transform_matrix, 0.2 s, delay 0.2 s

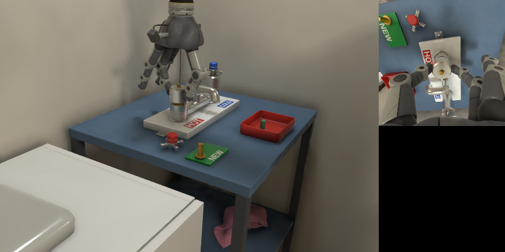R 645 81 99, 0 0 -100, 100 -1 0, 39, tips 0 -32 176, 30 99 175, 0 30 178, -30 99 175. Base. Camera 51 741 369, 59 -71 -38, -75 -66 4
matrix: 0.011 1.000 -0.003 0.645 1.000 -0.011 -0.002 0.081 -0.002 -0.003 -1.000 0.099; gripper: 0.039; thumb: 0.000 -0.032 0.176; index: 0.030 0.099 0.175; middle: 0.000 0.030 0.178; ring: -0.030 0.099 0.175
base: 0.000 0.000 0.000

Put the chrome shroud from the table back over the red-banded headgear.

matrix: 0.010 1.000 -0.001 0.645 1.000 -0.010 -0.001 0.081 -0.001 -0.001 -1.000 0.093; gripper: 0.025; thumb: 0.000 -0.023 0.174; middle: 0.000 0.015 0.174
